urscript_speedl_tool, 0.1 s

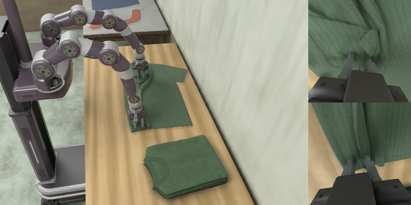R -42 1136 1079, 11 99 2, 97 -11 20, 32. L -42 1136 1528, 9 99 -5, 86 -10 -50, 31. Base. Camera 1955, 3 67 75, 100 -4 0

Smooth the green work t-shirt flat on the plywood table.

speedl(in_tool([0.001, -0.029, 0.000, 0.07, 0.04, 0.00]), a=5) # right
rq_move(145) # right
speedl(in_tool([0.006, -0.026, 0.001, 0.11, 0.04, 0.01]), a=5) # left
rq_move(144) # left
set_base([0.000, 0.000, 0.00])
